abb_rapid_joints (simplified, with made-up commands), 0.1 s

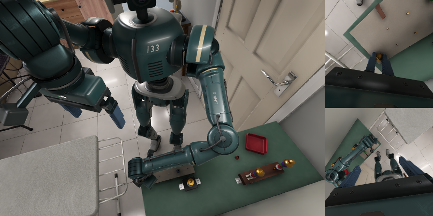R joints 136 5 -104 71 -44 97 -116, 416 25 1321, 0 0 -100, 0 -100 0, 110. L joints 72 24 -100 85 74 -72 46, 462 85 860, 0 1 -100, 34 94 1, 17. Torso joints 486. Base. Camera 538 243 1609, -52 -22 -82, -29 96 -8
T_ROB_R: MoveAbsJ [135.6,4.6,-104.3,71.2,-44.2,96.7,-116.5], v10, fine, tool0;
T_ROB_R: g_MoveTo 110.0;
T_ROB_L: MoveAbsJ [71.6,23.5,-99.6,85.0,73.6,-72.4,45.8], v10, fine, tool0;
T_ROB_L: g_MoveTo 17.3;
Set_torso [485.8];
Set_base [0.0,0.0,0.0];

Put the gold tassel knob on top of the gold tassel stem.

T_ROB_L: MoveAbsJ [73.7,24.4,-98.9,87.5,75.1,-74.3,46.6], v100, fine, tool0;
T_ROB_L: g_MoveTo 0.0;
